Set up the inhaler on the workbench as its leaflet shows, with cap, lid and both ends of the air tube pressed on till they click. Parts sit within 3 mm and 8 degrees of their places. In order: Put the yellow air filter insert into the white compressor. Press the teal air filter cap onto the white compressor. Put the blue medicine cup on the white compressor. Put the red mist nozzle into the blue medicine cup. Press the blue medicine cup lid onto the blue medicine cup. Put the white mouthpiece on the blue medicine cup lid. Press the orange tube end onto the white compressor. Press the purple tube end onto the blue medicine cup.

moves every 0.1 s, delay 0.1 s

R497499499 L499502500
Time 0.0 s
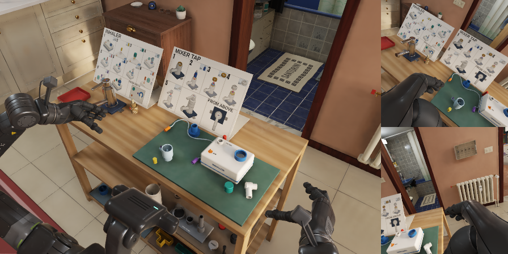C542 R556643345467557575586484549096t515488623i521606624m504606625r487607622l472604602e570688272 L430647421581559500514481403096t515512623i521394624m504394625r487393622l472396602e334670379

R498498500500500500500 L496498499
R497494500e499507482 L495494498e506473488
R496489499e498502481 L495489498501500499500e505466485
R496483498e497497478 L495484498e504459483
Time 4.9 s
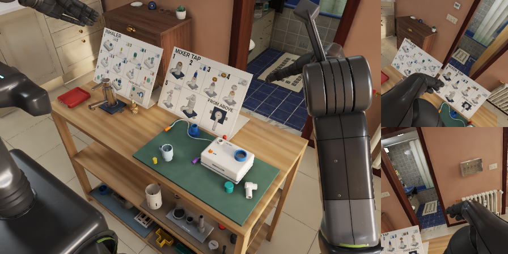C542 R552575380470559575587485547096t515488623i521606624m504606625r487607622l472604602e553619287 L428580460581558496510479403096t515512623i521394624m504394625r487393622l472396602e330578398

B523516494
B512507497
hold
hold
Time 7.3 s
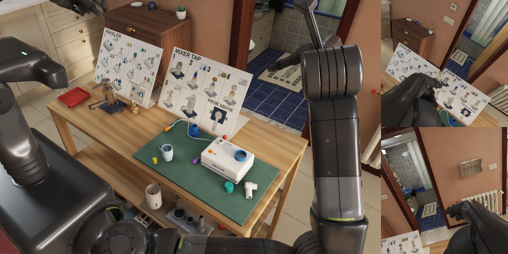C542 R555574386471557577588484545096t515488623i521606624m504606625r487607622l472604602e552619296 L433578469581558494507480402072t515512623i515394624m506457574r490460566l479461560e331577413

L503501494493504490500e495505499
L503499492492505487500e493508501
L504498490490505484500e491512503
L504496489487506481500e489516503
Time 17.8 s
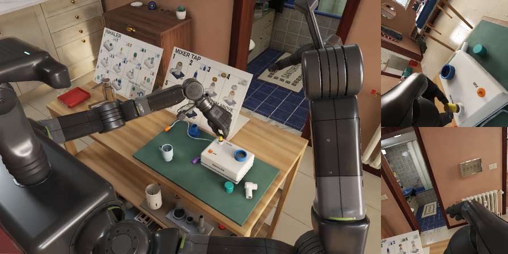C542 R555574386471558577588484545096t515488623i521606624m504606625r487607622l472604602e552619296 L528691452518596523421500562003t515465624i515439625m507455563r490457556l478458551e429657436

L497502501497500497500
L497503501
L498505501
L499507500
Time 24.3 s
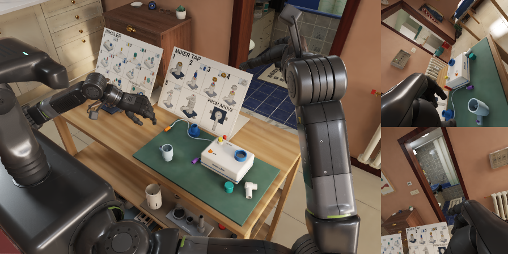C542 R537577396445545570573485567072t515488623i515605624m506544574r490540567l479539560e552623297 L459671448530593521406525523025t515480624i515426625m506456574r490460566l478461560e352665441

R464503509509483513500e500508503
R465500507510483516500e500508502 Le501496500
R468498505511484520500e500509501
R472500504510485524500e500512503
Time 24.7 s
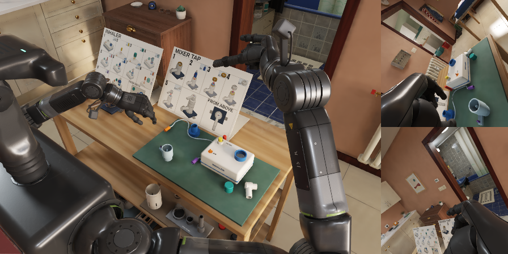C542 R521576400422523558557487581072t515488623i515605624m506544574r490540567l479539560e552627297 L459671448530593521406525523025t515480624i515426625m506456574r490460566l478461560e352665441

R479494502510487526500e500511502
R487495502509489530500e500513500
R498495503508492533500e500514500
R510496506506496536500e499512501
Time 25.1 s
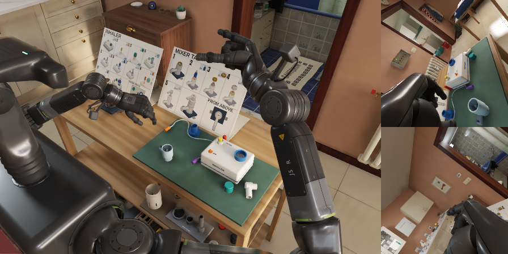C542 R512574401411489544545492589072t515488623i515605624m506544574r490540567l479539560e552633297 L459672448530593520406525523025t515480624i515426625m506456574r490460566l478461560e352666441

R523501509503500538500e499511499
R535509513500504541500
R546521517496508542500e498510500
R552534519492511542500e498508498
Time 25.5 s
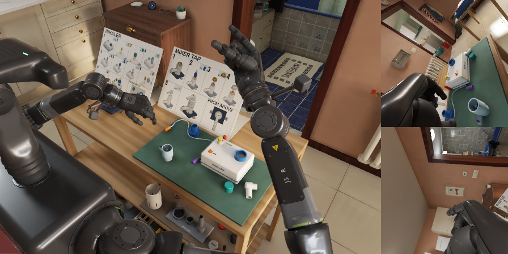C542 R522571405434436539541513590072t515488623i515605624m506544574r490540567l479539560e552639297 L459672448530593520406525523025t515480624i515426625m506456574r490460566l478461560e353666441

R556552520487515542500e498508497
R554570518483517542500e498510498
R548585514478517540500e498508498
R539598507474518538500e498508499
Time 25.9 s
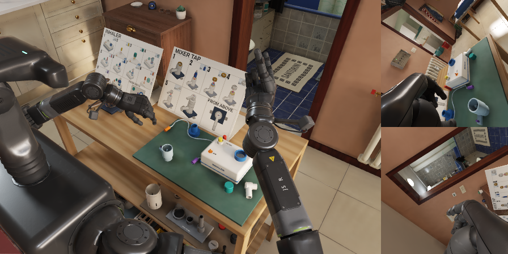C542 R547591414492420560538553576072t515488623i515605624m506544574r490540567l479539560e551645296 L459672448530593520406525523025t515480624i515426625m506456574r490460566l478461560e352665441

R529609498469518536500e498508499
R517610490468516536500e499506500
R509600484470514536500e499506504
R502586483474513537500
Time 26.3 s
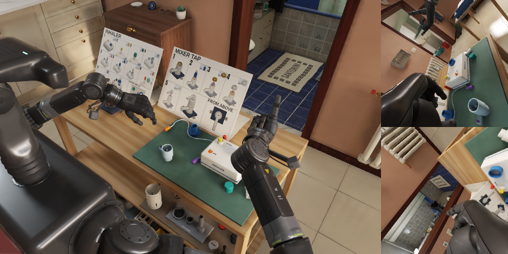C542 R561631415539454580517589543072t515488623i515605624m506544574r490540567l479539560e549649295 L459672448530593520406525523025t515480624i515426625m506456574r490460566l478461560e352666441

R497569486479512537500
R494552491484512536500
R491540494487512535500
R486531496489512535500
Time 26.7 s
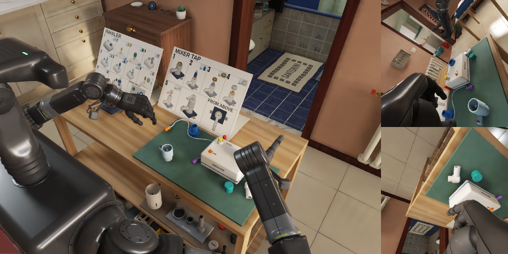C542 R563670408564517575465593509072t515488623i515605624m506544574r490540567l479539560e549652298 L459672448530593520406525523025t515480624i515426625m506456574r490460566l478461560e352666441

R482524496490511533500e501499517
R479518496490510531500e501498516
R477514496490509530500e500499516
R477508497490507527500e500499515
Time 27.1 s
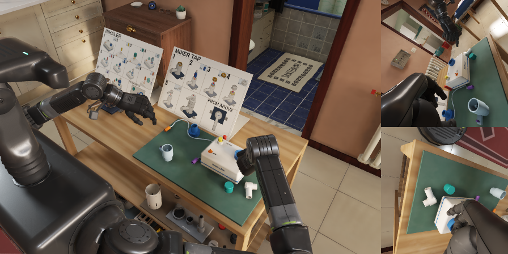C542 R555683406556558558426567505072t515488623i515605624m506544574r490540567l479539560e549653305 L459672448530593520406525523025t515480624i515426625m506456574r490460566l478461560e352666441

R476504497491506525500e500499514
R477501497492505523500e500499512
R479497498493504521500e499500511
R481495498493503519500e499499511
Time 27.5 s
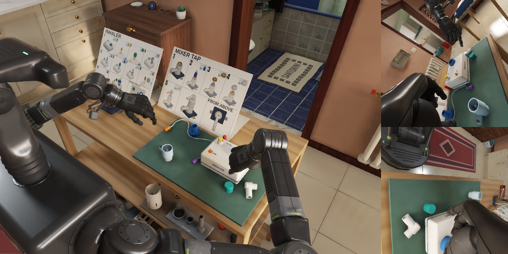C542 R546686405537581546408539506072t515488623i515605624m506544574r490540567l479539560e549653310 L459672448530593520406525523025t515480624i515426625m506456574r490460566l478461560e352666441

R483495498494502517500e500498510
R486495498495501514500e500497508
R487495498496501511500
R490495499496501509500
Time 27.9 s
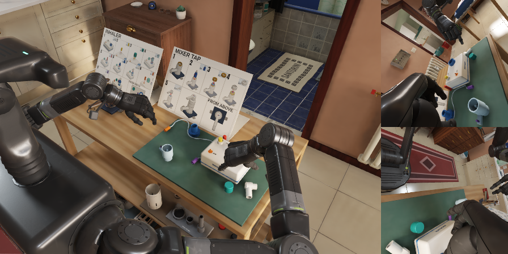C542 R536684404513593536401511508072t515488623i515605624m506544574r490540567l479539560e549653314 L459672448530593520406525523025t515480624i515426625m506456574r490460566l478461560e352666441

R492496499497501507500
R495497499498500505500
hold
R499500499
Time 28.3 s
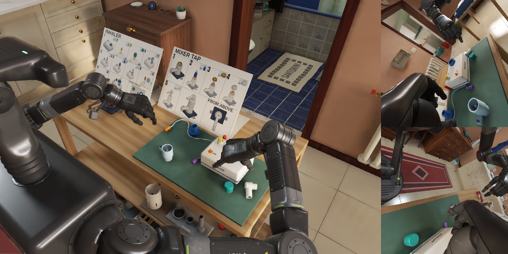C542 R533682403503595531400501508072t515488623i515605624m506544574r490540567l479539560e548653316 L459672448530593520406525523025t515480624i515426625m506456574r490460566l478461560e352665441

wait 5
R499501499
hold
hold
R500505499t500501501i500494502
R500509500t500507501i500489501
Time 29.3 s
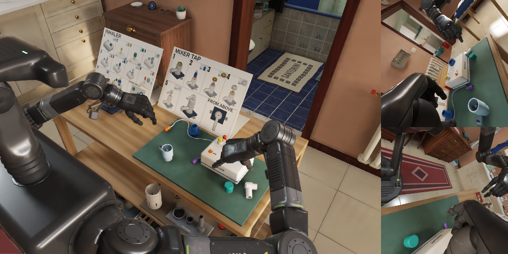C542 R532682403503595531400500508072t515488623i515605624m506544574r490540567l479539560e548653316 L459672448530593520406525523025t515480624i515426625m506456574r490460566l478461560e352665441

R499511501t500512501i500486501
R499512501t500514501i500489500
R500515501i500489500
R500517502i500495500
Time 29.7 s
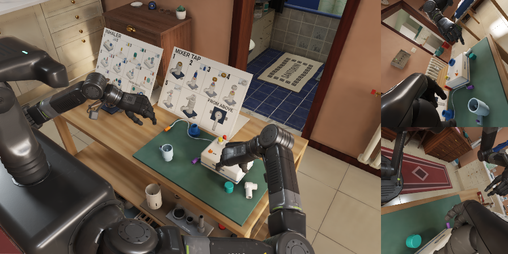C542 R532686404503595531400500508049t515502627i515589626m506544574r490540567l479539560e548655316 L459672448530593520406525523025t515480624i515426625m506456574r490460566l478461560e352665441

R500518502t500503499i500496500
R500518502t500508500i500498500
R500518502t500507500i501490499m500500499r500501499l500500499
R499518502t500498500i500499500m500499500l501500500
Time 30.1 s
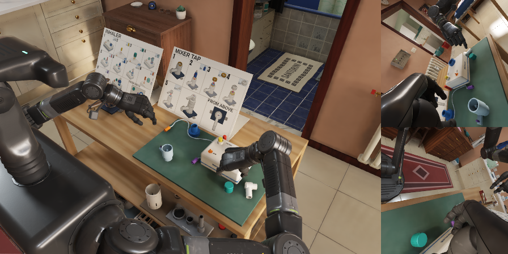C542 R533694405503595531400500508039t515509625i515582626m506544574r490540566l479539560e546658317 L459672448530593520406525523025t515480624i515426625m506456574r490460566l478461560e352665441

R499517502t500501499
R500516502t500502499
R500514502e500501501
R500512501e501499501
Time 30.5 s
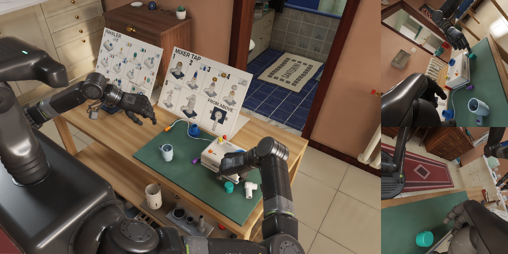C542 R533701406503595531400500508036t515511624i515582626m506543574r490541566l479539559e545661318 L459672448530593520406525523025t515480624i515426625m506456574r490460566l478461560e352665441

R500509501
R500507500
hold
hold
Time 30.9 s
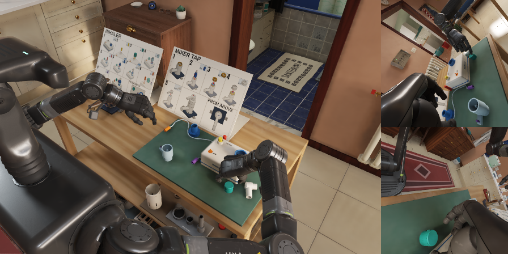C542 R533704407503595531400500508036t515512624i515582626m506543574r490541566l479539559e545662318 L459672448530593520406525523025t515480624i515426625m506456574r490460566l478461560e352666441

hold
hold
R499509501t500503501i500497500
R499517502t500506501i500495500
R500520502t500505500i500495500
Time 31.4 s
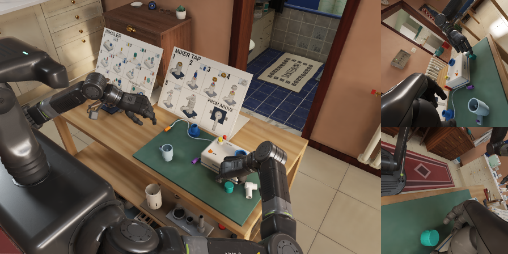C542 R533707407503595531400500508034t515513624i515580626m506543574r490541566l479539559e545662318 L459672448530593520406525523025t515480624i515426625m506456574r490460566l478461560e352666441

R501517502t500504500i500495500
R500513501t500504500i500495500
R499509501t500504500i500494500m500501500
R499505500t500504500i500494500
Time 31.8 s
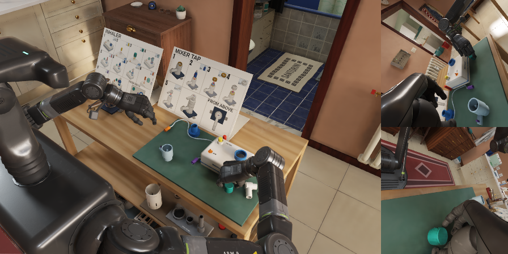C542 R533713408503595531400500508024t515519625i515574626m506543574r490541566l479539559e543665320 L459672448530593520406525523025t515480624i515426625m506456574r490460566l478461560e352666441

Rt500504500i500494500
R500501499t500505500i500494500
Rt500505500i500494500
Rt500501499i500498499
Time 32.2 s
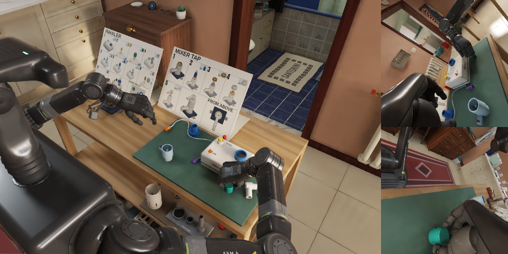C542 R533714408503595531400500508017t515523625i515567626m506544574r490541566l479539559e543666320 L459672448530593520406525523025t515480624i515426625m506456574r490460566l478461560e352666441

R500499499t501514496i502485495m500500498r500500499l500500499
R500487499500501500500t502528491i504472489m500500497r500500497l500500497
R500471500500502500500t503538485i506465483m500500497
R499459501501505500500t504537485i507466484m500500497r500500497l500500497
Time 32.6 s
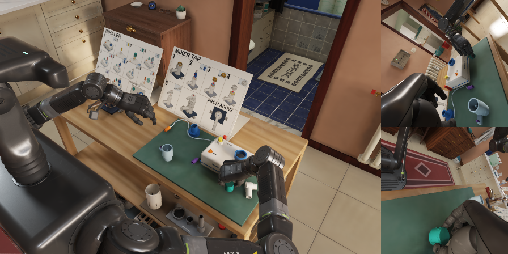C542 R533710408503595531400500509015t515525624i515564625m506544572r490540564l479539557e543665320 L459672448530593520406525523025t515480624i515426625m506456574r490460566l478461560e352666441

R498454504500508500500t505538485i507466484m500500497r500500497
R497460517500510500500m500500497r500500497l501501498
R495469532500511500500m500500497r500500497l501501498e501484525
R493482543500511500500e496487535
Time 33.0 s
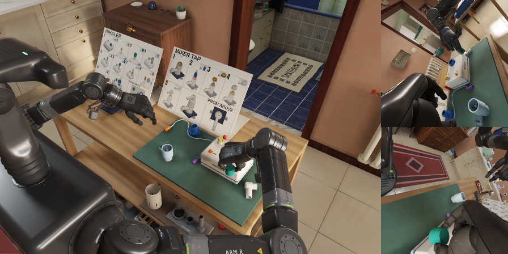C542 R532692414507595531402500521014t515525624i515564625m506544568r490540560l479540555e546659321 L459672448530593521406525523025t515480624i515426625m506456574r490460566l478461560e352666441

R493490547500510500500m500500497r500501497l500500498
R492493549500510500500
R493494548501510500500m500500497l500501498
R493495549501510500500
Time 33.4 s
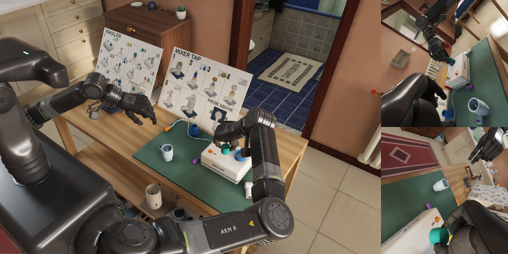C542 R530687434511595529407500536014t515525624i515565625m506544565r491541557l479540552e542655337 L459672448530593520406525523025t515480624i515426625m506456574r490460566l478461560e353666441

R493497546501509499500m500501498r499501499l500501499
R495504533501506499500
R497510518501504499500
R500510506
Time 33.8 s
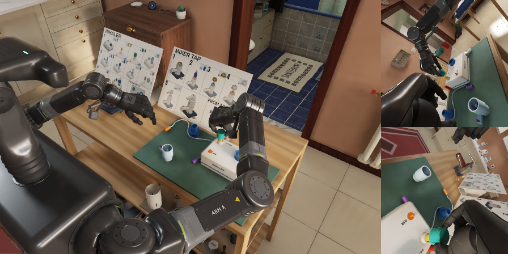C542 R527687451514595527411500546014t515525624i515565625m507545563r490542556l478542551e534651353 L459672448530593520406525523025t515480624i515426625m506456574r490460566l478461560e352666441

hold
hold
R500500499
hold
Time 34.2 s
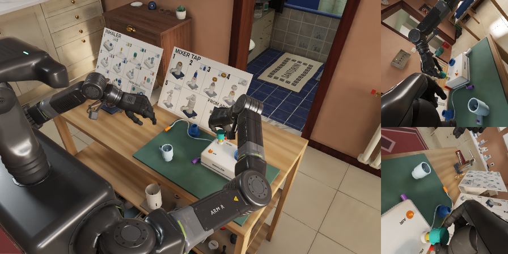C542 R527689452515595528412500547014t515525624i515565625m507545563r490542556l478542551e533652355 L459672448530593520406525523025t515480624i515426625m506456574r490460566l478461560e352666441

R500502499
R501504499499500501500
R501505499
R500504499
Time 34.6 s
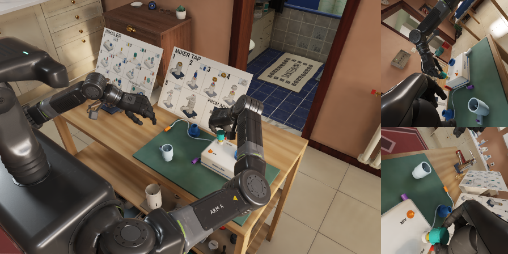C542 R527689452515595527412500547014t515525624i515565625m507545563r490542556l478542551e532652355 L459672448530593520406525523025t515480624i515426625m506456574r490460566l478461560e352666441

R500505498
R500506498
R500508499
R500510499
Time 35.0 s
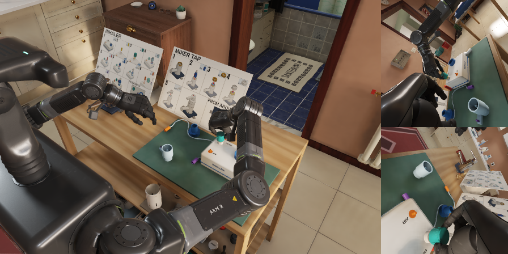C542 R527692452514595527412500547014t515525624i515565625m507545563r490542556l478542551e532653355 L459672448530593520406525523025t515480624i515426625m506456574r490460566l478461560e352666441

R500510499
R501509498
R501507498
R501507499
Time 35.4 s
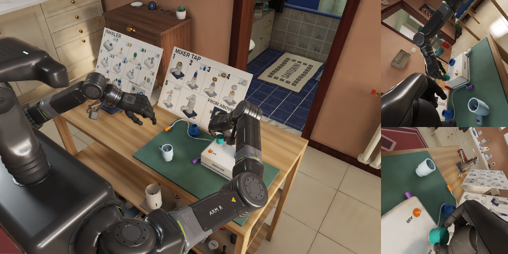C542 R527696452514595527412500547014t515525624i515565625m507545563r490542556l478542551e531655355 L459672448530593520406525523025t515480624i515426625m506456574r490460566l478461560e352666441

R500507499
R500508499
R500511499
R500513499
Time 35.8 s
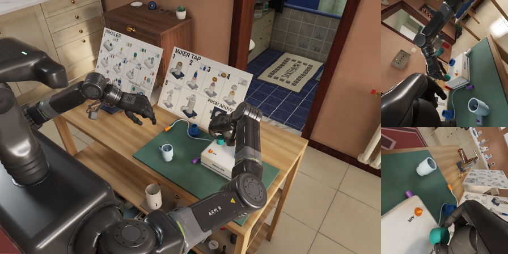C542 R528697452515595528412500547014t515525624i515564625m507545563r490542556l478542551e531655355 L459672448530593520406525523025t515480624i515426625m506456574r490460566l478461560e352666441

hold
hold
hold
R501508499
R501504499
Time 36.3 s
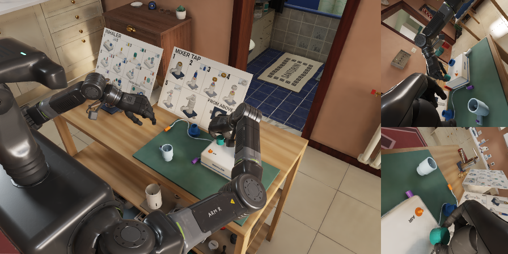C542 R527697452515595528412500547014t514525624i515564625m507545563r490542556l478542551e531656355 L459672448530593520406525523025t515480624i515426625m506456574r490460566l478461560e353666441

R500501499e503494500
R500498499
hold
hold
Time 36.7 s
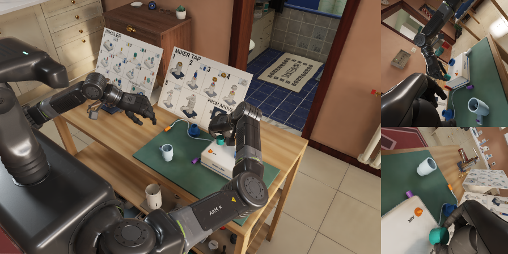C542 R528696452515595527412500547015t515525624i515564625m507545563r490542556l478542551e532654355 L459672448530593520406525523025t515480624i515426625m506456574r490460566l478461560e352666441

Rt504537485i507465483r500501499
hold
Rt503529490i505473489r500501500 L498501500t501503500i500497500
R500500499t501510498i502490498r500500501 L490501506t501506500i500494500
R500501499t500499500i500501500r500499500 L480501514t500506500
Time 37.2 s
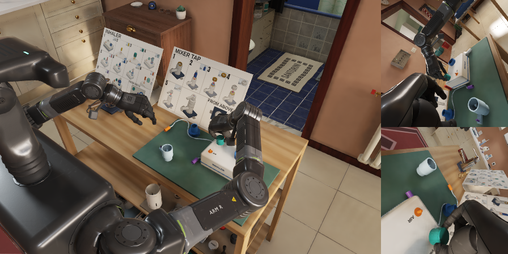C542 R528696452514595527412500547015t515525624i515565625m507545563r490543556l478542551e532654355 L458672449530593520406525523027t515482624i515424625m506456574r490460566l478461560e352666441

Rt500499500i500501500 L471500521
R500502499t500499500i500501500 L465501526
Rt500498500i500502500 L464501527
Rt500495500i500505500m500499502r500500502l500499501 L467501525
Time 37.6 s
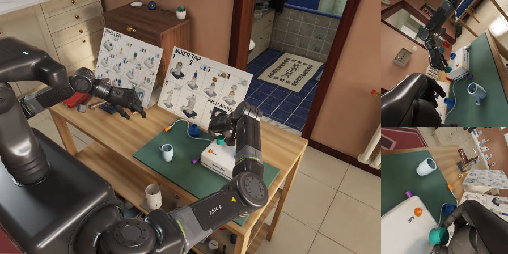C542 R527696452514595527412500547019t515522625i515567625m507545563r490542556l478542551e531654355 L445672459530593520406525523034t515487624i515420625m506456574r490460566l478461560e340659438

Rt501490500i500511500m500499505r500500504 L475501519
Rt501488500i500515500m500500506r500499507l500498505 L482501512
Rt500488500i500515500m500500506l500499504 L491500505
R500498498m500500506r500500503l501498504
